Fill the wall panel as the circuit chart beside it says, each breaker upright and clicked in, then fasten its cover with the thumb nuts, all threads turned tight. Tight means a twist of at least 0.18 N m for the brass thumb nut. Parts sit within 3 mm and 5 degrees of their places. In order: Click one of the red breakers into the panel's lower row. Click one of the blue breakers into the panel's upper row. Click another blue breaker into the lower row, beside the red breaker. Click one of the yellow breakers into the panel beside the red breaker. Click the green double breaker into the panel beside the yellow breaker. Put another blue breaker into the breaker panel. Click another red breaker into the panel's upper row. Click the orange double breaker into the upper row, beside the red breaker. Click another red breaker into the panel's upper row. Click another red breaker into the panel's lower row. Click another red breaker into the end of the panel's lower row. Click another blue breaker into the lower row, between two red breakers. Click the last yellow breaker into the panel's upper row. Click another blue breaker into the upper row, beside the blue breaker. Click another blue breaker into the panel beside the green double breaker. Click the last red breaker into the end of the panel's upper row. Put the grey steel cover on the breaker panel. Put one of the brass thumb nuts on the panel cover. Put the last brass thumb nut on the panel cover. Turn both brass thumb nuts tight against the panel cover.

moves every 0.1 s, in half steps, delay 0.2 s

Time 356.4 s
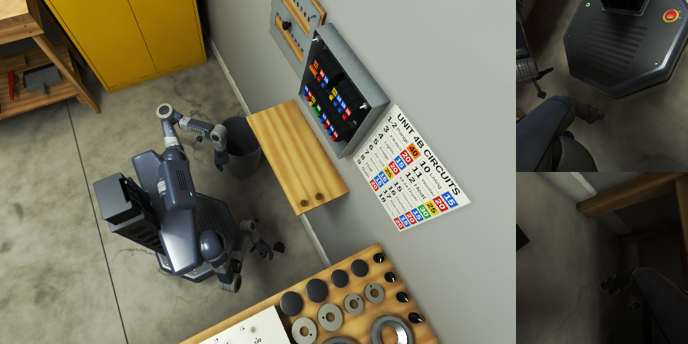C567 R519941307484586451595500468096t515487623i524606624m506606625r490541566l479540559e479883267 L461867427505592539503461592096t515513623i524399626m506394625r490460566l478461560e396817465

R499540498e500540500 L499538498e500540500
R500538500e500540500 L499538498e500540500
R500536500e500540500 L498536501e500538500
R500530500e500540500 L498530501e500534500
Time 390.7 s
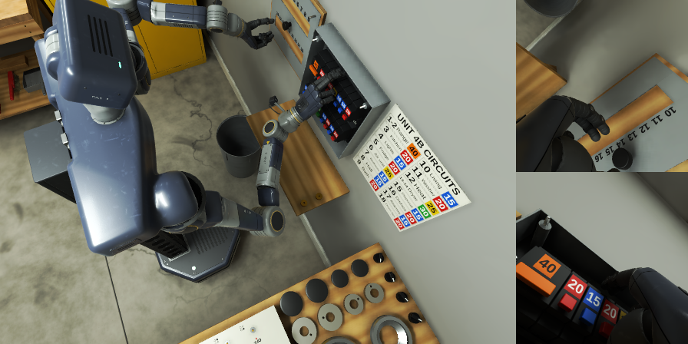C567 R568681403591499541498400502096t515486622i524606624m507606626r490541561l478540556e514716303 L520696481591500541500400500041t515482625i523425625m506425625r490460566l479461560e399666465

Rr500500502l500500502
R492498494 L506498500
R482498489 L522498503
R466500480r500501501 L534498507
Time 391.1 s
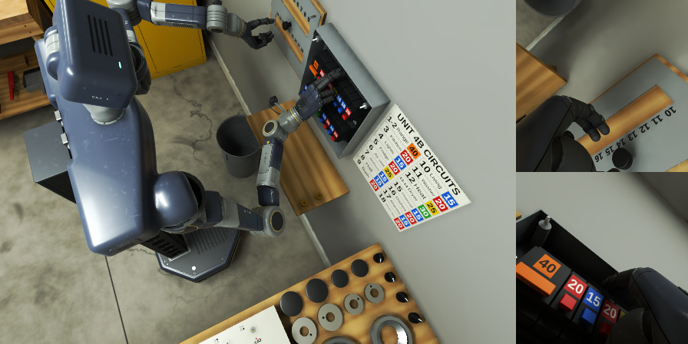C567 R568681403591499541498400502096t515487623i524606624m507606626r490539565l478540558e514716303 L520696482591500541500400500041t515482625i523425625m506425625r490460566l479461560e399666465

R446500472l501499501 L538498512
R433498466 L539498514502500499500
R428498464 L537498515
R429498465e468524475 L532498512
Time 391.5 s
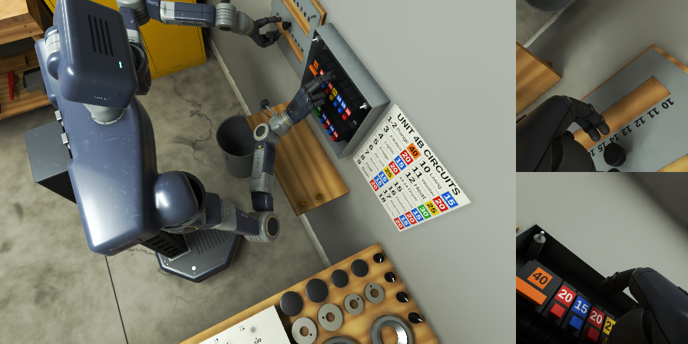C567 R558682399591500541499400502096t515487623i524606624m507606626r490540566l479539559e510720300 L528696484591500541500400500041t515482625i523425625m506425625r490460566l479461560e405666467

R431498467 L527498510
R443500471 L521496505
R459500478 L513496502
R474500486 L506498500
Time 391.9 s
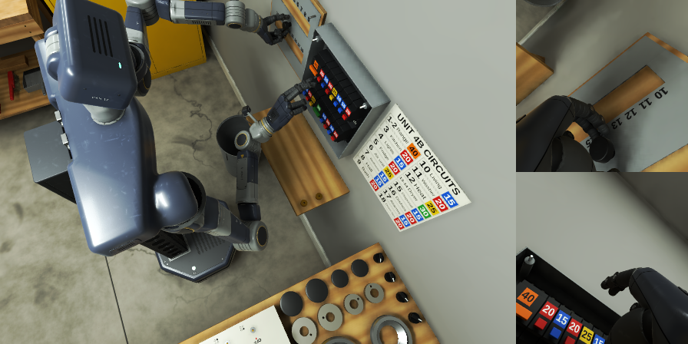C567 R543681392591499541499400502096t515487623i524606624m507606626r490540566l479539560e502726294 L535696488591500541500400500041t515482625i523425625m506425625r490460566l479461560e413666467

hold
R499498496
hold
hold
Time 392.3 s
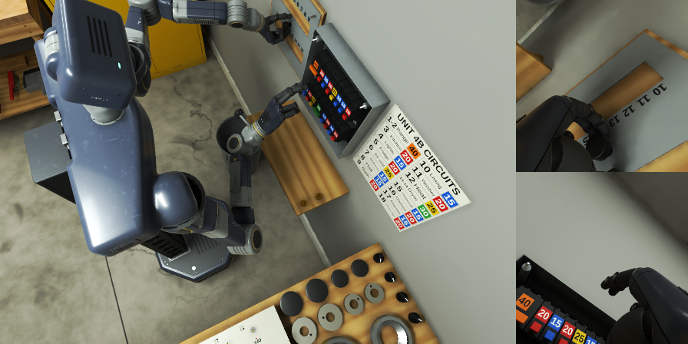C567 R539681390591499541498400502096t515487623i524606624m507606626r490540566l479539560e498728292 L536696488591500541500400500041t515482625i523425625m506425625r490460566l479461560e415666467

Lt500490500i500508500m500508500
L501500497t500486500i500512500m500512500
Li500512500m500512500
Lt501492498i500503499m500503499r500500499l500500499
Lt503472488i498512495m500512494r500500497l500500498
